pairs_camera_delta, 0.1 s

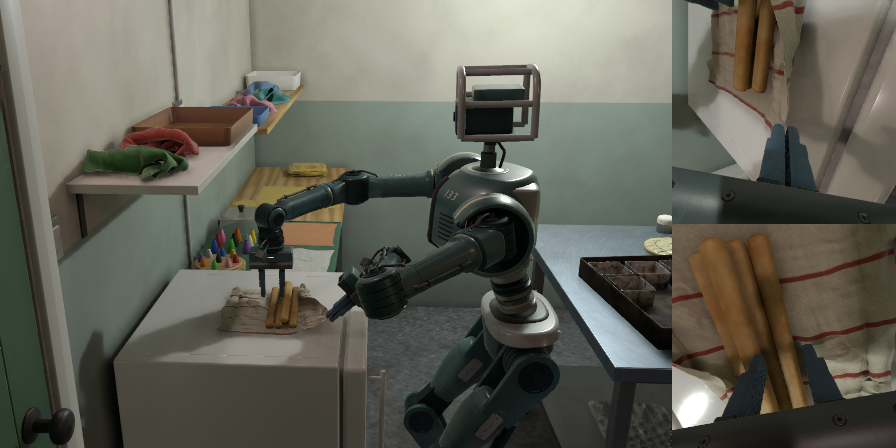R -167 178 1732, 0 95 32, -100 0 -1, 37. L -9 223 1609, -71 65 27, 70 69 18, 2. Base. Camera 773, 0 -95 -32

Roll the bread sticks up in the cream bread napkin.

R: position x=+17 y=-5 z=-3 | L: position x=+0 y=+0 z=+0 rotation rx=+0.0 ry=+0.0 rz=+0.1 grip=-1 | base forward=+0 left=+0 turn_left=+0.0
